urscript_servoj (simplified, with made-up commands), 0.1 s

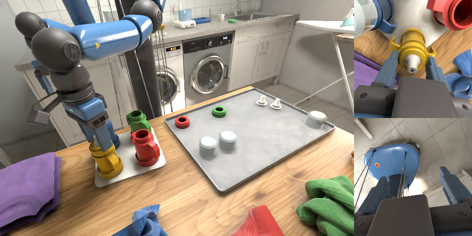R joints 9 -21 133 0 -112 -9, 289 -250 146, 0 0 -100, 0 -100 0, 94. L joints -26 36 58 0 -94 167, 583 -33 127, 0 0 -100, 64 77 0, 53. Torso joints 772. Base. Camera 928 167 423, -81 1 -58, 7 100 -7
right: servoj([0.1635, -0.3698, 2.3245, -0.0002, -1.9549, -0.1635])
right: rq_move(0)
left: servoj([-0.4595, 0.6266, 1.0197, -0.0001, -1.6493, 2.9106])
left: rq_move(112)
set_torso([0.772])
set_base([0.000, 0.000, 0.0000])

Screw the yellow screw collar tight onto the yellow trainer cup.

left: servoj([-0.4596, 0.6261, 1.0221, 0.0007, -1.6514, 2.9091])
left: rq_move(206)
